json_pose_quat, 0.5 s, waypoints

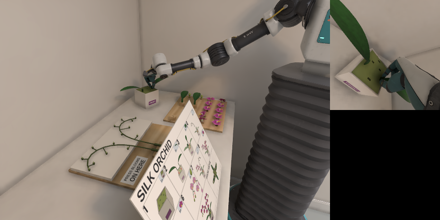R 290 -768 918, -31 -9 -95, 14 -99 4, 0, tips 16 36 124, 16 58 125, 6 45 63, -10 43 56, -22 41 51. Base. Camera 957 141 1333, -58 -67 -46, -76 65 2
{"arm": {"position": [0.290, -0.768, 0.918], "rotation": [0.033, 0.984, 0.064, -0.161], "gripper": 0.000, "thumb": [0.016, 0.036, 0.124], "index": [0.016, 0.058, 0.125], "middle": [0.006, 0.045, 0.063], "ring": [-0.010, 0.043, 0.056], "little": [-0.022, 0.041, 0.051]}, "base": [0.000, 0.000, 0.000]}

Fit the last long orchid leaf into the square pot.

{"arm": {"position": [0.290, -0.768, 0.917], "rotation": [0.032, 0.984, 0.065, -0.161], "gripper": 0.008, "thumb": [0.015, 0.030, 0.124], "index": [0.015, 0.064, 0.125], "middle": [0.006, 0.045, 0.064], "ring": [-0.010, 0.042, 0.056], "little": [-0.021, 0.040, 0.052]}}
